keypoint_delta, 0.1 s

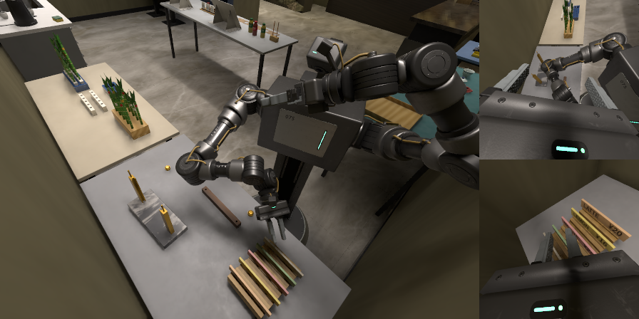R 180 758 329, 26 53 -81, -95 0 -30, 25. L 120 314 489, -70 57 44, 68 33 65, 110. Base. Camera 944, 4 74 67, 100 -6 0

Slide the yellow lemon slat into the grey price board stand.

R492500472504520518506519513 L500500500 B500500500
